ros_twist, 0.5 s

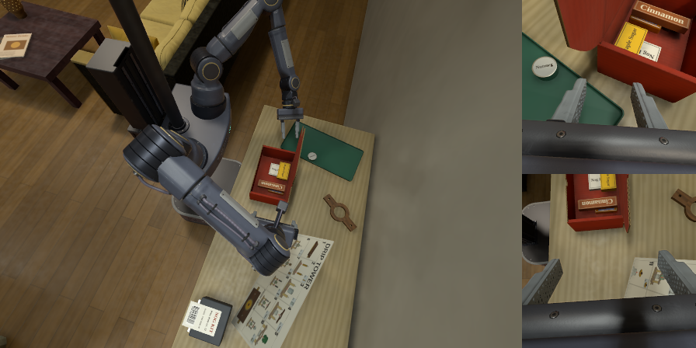R 443 -354 303, 1 54 -84, 100 -3 0, 110. L 452 93 104, 22 -73 -65, -95 -31 2, 51. Base. Camera 415 -535 1027, -5 41 -91, 98 21 4

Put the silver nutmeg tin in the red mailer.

right_twist: {linear: {x: 0.000, y: 0.001, z: 0.000}, angular: {x: 0.00, y: 0.00, z: 0.00}}
right_gripper: {position: 0.110}
left_twist: {linear: {x: 0.202, y: 0.010, z: -0.035}, angular: {x: -0.04, y: -0.05, z: -0.21}}
left_gripper: {position: 0.051}
cmd_vel: {linear: {x: 0.000, y: 0.000}, angular: {z: 0.000}}
